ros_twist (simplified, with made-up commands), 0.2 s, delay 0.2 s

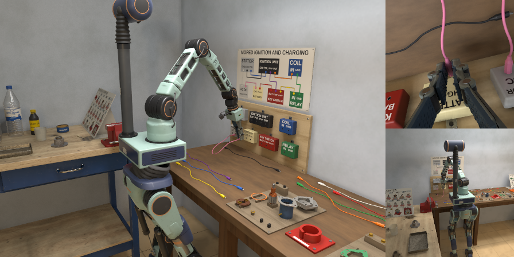R 614 144 107, 33 -1 -94, 0 100 -1, 11. Base. Camera -521 -1186 599, 50 83 -25, 86 -52 0

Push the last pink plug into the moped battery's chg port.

twist: {linear: {x: 0.030, y: -0.002, z: 0.001}, angular: {x: 0.00, y: 0.00, z: 0.00}}
gripper: {position: 0.000}
cmd_vel: {linear: {x: 0.000, y: 0.000}, angular: {z: 0.00}}
